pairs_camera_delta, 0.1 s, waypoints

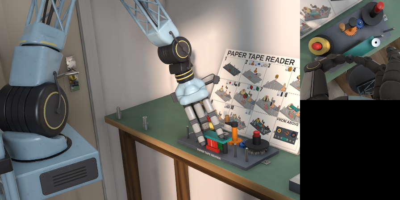R 184 91 1388, 39 89 25, 4 25 -97, 21, tips 0 -23 158, 30 110 168, 0 21 159, -30 110 168. Base. Camera 621, -9 -94 -32

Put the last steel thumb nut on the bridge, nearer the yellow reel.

position x=+1 y=+6 z=+2 rotation rx=+0.2 ry=-0.3 rz=-0.2 grip=-15 thumb thumb_x=+0 thumb_y=+2 thumb_z=-1 index index_x=+0 index_y=-1 index_z=+1 middle middle_x=+0 middle_y=-3 middle_z=-2 ring ring_x=+0 ring_y=+0 ring_z=+0 | base forward=+0 left=+0 turn_left=+0.0
